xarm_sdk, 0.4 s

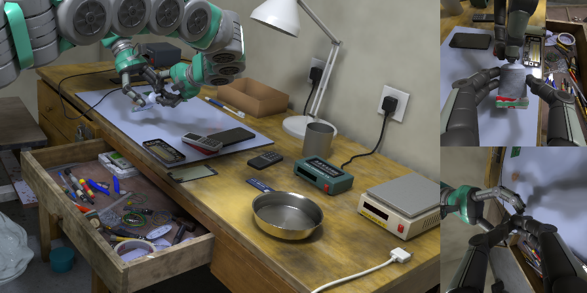R 807 105 241, 4 82 -56, 29 -55 -78, 0, tips 0 -6 145, 12 2 144, -12 11 147. L 802 141 211, 1 -74 -67, -100 2 -4, 39, tips 0 27 145, 12 -28 147, -12 -31 146. Camera -89 -835 705, 71 57 -42, 66 -74 12
right.set_servo_cartesian([806.9, 104.7, 241.3, -125.8, -15.3, 7.9])
right.set_gripper_position(0)
right.move_thumb(0.0, -5.8, 145.1)
right.move_index(11.5, 2.4, 144.1)
right.move_middle(-11.5, 11.3, 147.2)
left.set_servo_cartesian([801.8, 141.3, 211.4, -176.2, -47.5, -94.2])
left.set_gripper_position(266)
left.move_thumb(0.0, 27.2, 145.4)
left.move_index(11.5, -27.7, 146.6)
left.move_middle(-11.5, -30.9, 146.2)

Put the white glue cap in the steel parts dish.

right.set_servo_cartesian([801.7, 105.7, 242.9, -152.7, -50.9, 53.7])
right.move_thumb(0.0, 11.3, 136.1)
right.move_index(11.5, -6.1, 140.0)
right.move_middle(-11.5, -7.7, 139.2)
left.set_servo_cartesian([801.8, 141.1, 211.4, -176.2, -47.5, -94.2])
left.set_gripper_position(167)
left.move_thumb(0.0, 0.3, 135.7)
left.move_index(11.5, -4.1, 138.7)
left.move_middle(-11.5, -8.8, 140.2)
